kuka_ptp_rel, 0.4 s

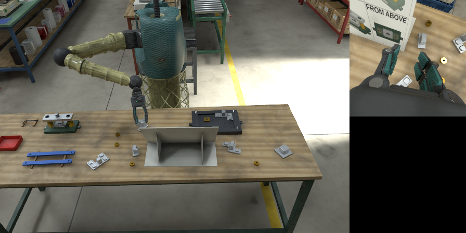R joints 105 50 67 126 56 65 89, 715 -153 147, 56 7 -83, -2 -100 -10, 48. Torso joints 695. Base. Camera 2061 8 1276, -77 2 -64, 8 100 -5

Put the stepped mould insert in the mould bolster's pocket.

PTP_REL {A1 0.02, A2 -0.01, A3 0.03, A4 0.21, A5 -0.09, A6 0.10, A7 0.23}
SET_base({forward -0.1, left 0.0, turn_left -1.01})
